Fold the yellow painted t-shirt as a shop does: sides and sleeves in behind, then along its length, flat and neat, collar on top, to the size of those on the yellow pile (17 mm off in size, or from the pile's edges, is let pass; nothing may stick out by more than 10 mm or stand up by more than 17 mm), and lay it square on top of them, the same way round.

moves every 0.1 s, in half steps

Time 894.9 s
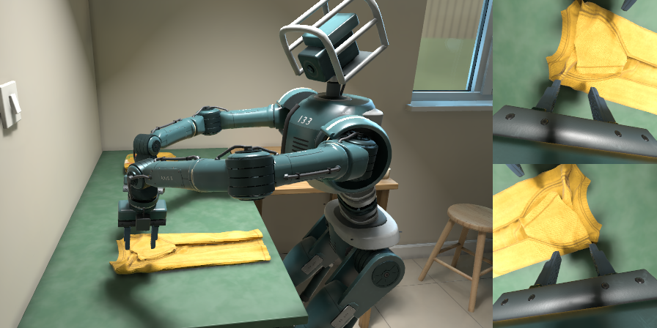C519 R429635516494596473400493495052e471580596 L436637479485597518595509529051e504565427

R460510493499502504500 L458510492500498504500
R470508495499502504500 L469508492500498504500
R480506497499502504497 L478506496
R490504498 L488504498
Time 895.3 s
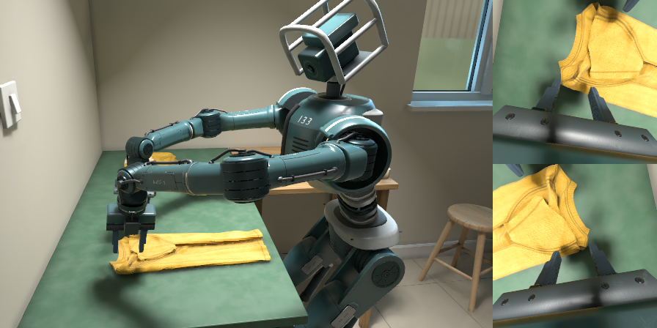C519 R423637515491596473401490497050e471581592 L429638478483597518595511530051e501567430

hold
hold
R500500500
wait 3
R498502499501500496500 L498502499499500497500
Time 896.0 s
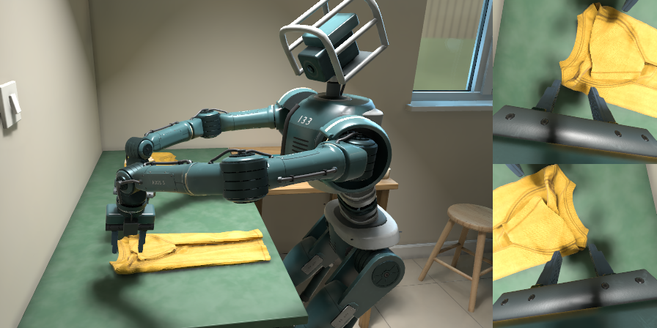C519 R423637515491596473401490497049e471582591 L429639478483597518595511530051e501568430

R494504500504500495500 L494504500498500495497
R488508498507498492500 L487508499497500490500
R484510496508498490500 L485512499498500489500
R486512497508500490500 L485514499498502489500
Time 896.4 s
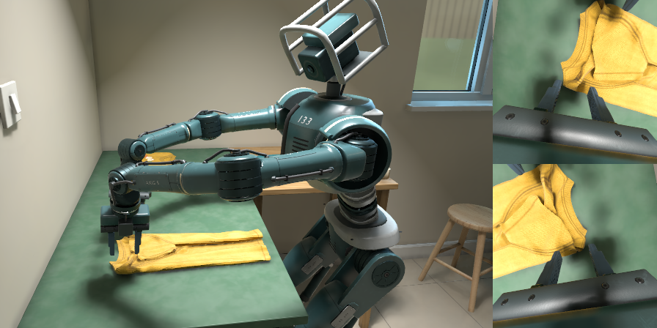C519 R420639514497597477400496496049e471582584 L427640478489598516595506529048e498569435

R488516498509500493500 L487516499496502488500
R490518498507500494500 L489516500497500490500
R492518499507500494500 L491516501498500493500
R494516500 L494518500
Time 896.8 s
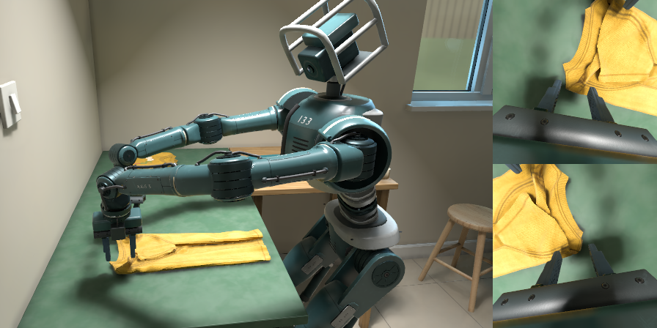C519 R418642514502598482400502496049e472582574 L425644478497599514596499529048e494572441

R498518499503500499500 L496520499499500497500
R498520499 L498522499
R498522499 L500522500
R500524500 L500524500
